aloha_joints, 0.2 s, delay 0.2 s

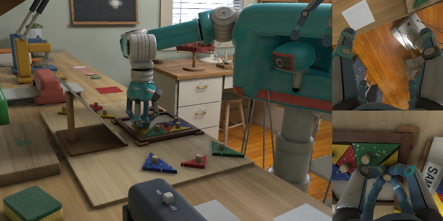R joints 49 62 -44 107 78 -97 118, 440 -318 44, -1 0 -100, 36 -93 -1, 8, tips 0 -11 122, 11 0 121, 0 10 121, -11 0 121. L joints 108 50 -67 95 -65 103 -17, 413 127 316, 0 0 -100, 0 -100 0, 126, tips 0 73 123, 73 0 123, 0 -73 123, -73 0 123. Torso joints 461. Base. Camera 1102 227 368, -78 -54 -31, -58 81 3
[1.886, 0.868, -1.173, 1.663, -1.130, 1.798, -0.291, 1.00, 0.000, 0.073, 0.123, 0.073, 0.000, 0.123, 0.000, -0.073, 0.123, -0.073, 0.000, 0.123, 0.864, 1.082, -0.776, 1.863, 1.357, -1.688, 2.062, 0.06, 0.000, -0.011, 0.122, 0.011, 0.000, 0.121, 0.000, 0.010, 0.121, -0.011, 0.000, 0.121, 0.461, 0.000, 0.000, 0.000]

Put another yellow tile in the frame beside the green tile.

[1.886, 0.868, -1.173, 1.663, -1.130, 1.798, -0.291, 1.00, 0.000, 0.073, 0.123, 0.073, 0.000, 0.123, 0.000, -0.073, 0.123, -0.073, 0.000, 0.123, 0.867, 1.056, -0.788, 1.837, 1.340, -1.679, 2.060, 0.00, 0.000, -0.004, 0.118, 0.002, -0.001, 0.117, 0.000, 0.000, 0.116, -0.002, -0.001, 0.116, 0.461, 0.000, 0.000, 0.000]
